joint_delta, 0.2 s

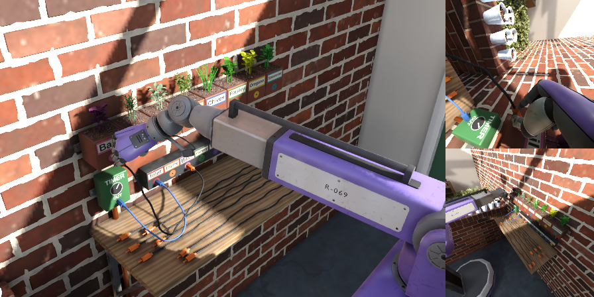R joints -8 94 119 37 -51 -106, 780 190 265, 71 -5 -70, 7 100 0, 0, tips 15 38 121, 16 62 122, 7 32 70, -8 29 64, -17 31 56. Torso joints 711. Base. Camera -41 696 878, 58 -62 -53, -73 -68 0

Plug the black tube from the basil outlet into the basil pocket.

R500500500500500500501t501514494i502485496m500500500r500500499l500500501 B500500500
